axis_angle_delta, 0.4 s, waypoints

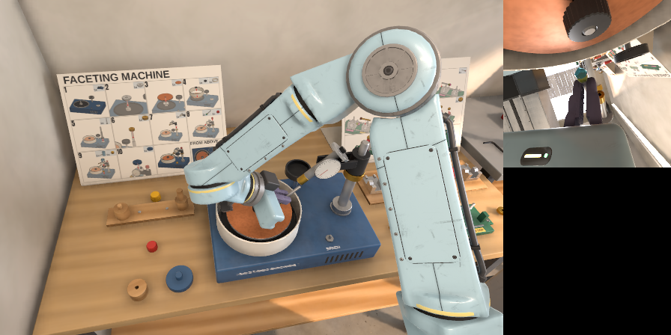R 172 -384 164, -79 -16 -59, 11 -99 12, 5. Base. Camera 344 29 690, -16 -69 -71, -98 19 4

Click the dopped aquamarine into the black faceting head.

position: -0.6 -1.6 -0.6; rotation: -0.51 -0.37 0.78 0.2; gripper: 0.0
base: 0.0 0.0 0.0
